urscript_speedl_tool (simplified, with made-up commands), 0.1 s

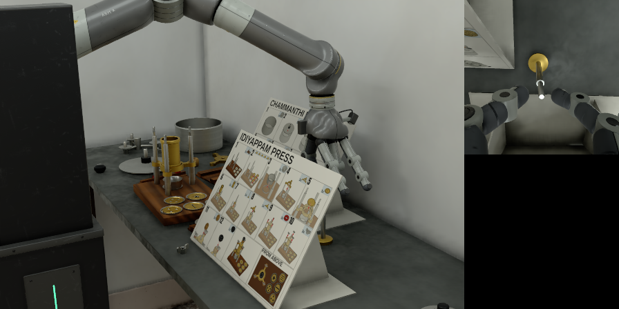R 205 496 1435, 3 100 -5, 46 -5 -89, 27, tips 0 -28 174, 30 124 158, 0 22 176, -30 123 159. Base. Camera 1437, -1 29 96, 100 3 0

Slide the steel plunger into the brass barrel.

speedl(in_tool([-0.002, -0.003, 0.084, 0.00, 0.00, 0.00]), a=5)
rq_move(208)
set_thumb([0.000, -0.013, 0.008])
set_index([0.000, 0.013, -0.023])
set_middle([0.000, 0.026, 0.014])
set_ring([0.000, 0.013, -0.010])
set_base([0.000, 0.000, 0.00])
